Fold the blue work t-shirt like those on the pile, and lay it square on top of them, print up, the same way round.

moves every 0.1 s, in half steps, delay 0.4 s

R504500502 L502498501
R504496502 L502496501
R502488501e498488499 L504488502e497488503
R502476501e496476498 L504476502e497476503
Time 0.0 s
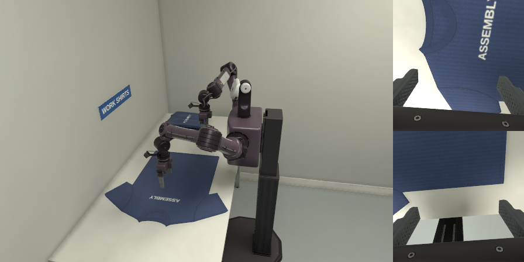C528 R506701629500600500522500598110e550626694 L452727538500600500522500597110e509640492

R504468502e496466500 L502466501e497466503
R504460502e498460499 L502458501e497460503
R502450501e502456496 L504448502e498454504
R502448501e502456496 L504446502e500454504
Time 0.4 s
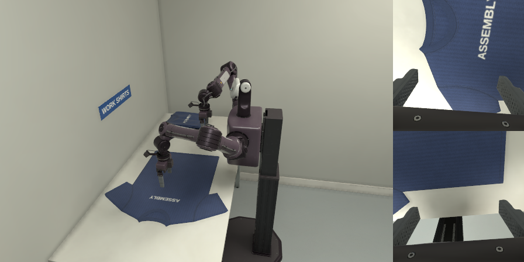C528 R506699629501600500522500598110e550625694 L452725538501600500522500597110e510639492

R504454502e501458498 L502454501e498456504
R504458502e498460499 L502458501e497458503
R504460502e498460499 L502458501e497460503
R502462501e496460498 L504460502e497460503
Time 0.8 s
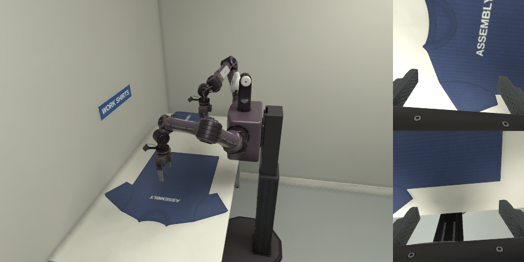C528 R506690629500600500522500598110e550617693 L452715538500600500522500597110e510631492

R504462502e498460499 L504460502e497460503
R504458502e498460499 L504456502e497458503
R504460502e497460501 L504458502e497458503
R504460502e496460500 L504460502e497458503
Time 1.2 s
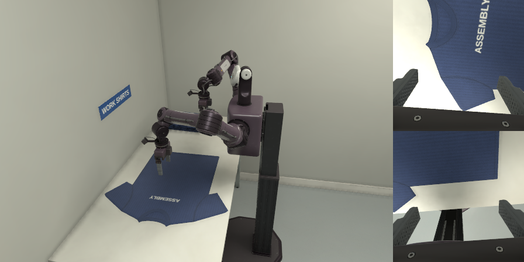C528 R506680629500600500522500598110e551608693 L452705538500600500522500597110e510621492

R504460502e496460498 L502460501e497460503
R502458501e498460499 L502458501e497460503
R502460501e498460499 L502460501e497460503
R504460502e498460499 L504458502e497460503
